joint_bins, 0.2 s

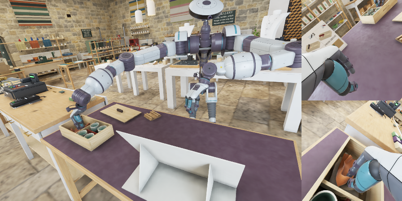R joints 101 55 -107 39 76 -75 102, 725 -838 888, 5 13 -99, -36 -92 -14, 1, tips 19 44 154, 31 64 155, 5 66 155. L joints 102 32 -97 120 47 -61 59, 589 -98 972, 0 0 -100, -77 64 0, 26, tips 21 -35 153, 30 -81 155, 6 -81 154. Torso joints 503. Base. Camera 1463 -105 1421, -88 -26 -39, -24 97 -11

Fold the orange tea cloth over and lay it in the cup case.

128 128 128 127 128 128 127 8 128 125 129 128 135 130 128 131 129 128 128 128 128 128 128 128 55 128 128 128 128 128 128 128 128 128 128 128 128 128
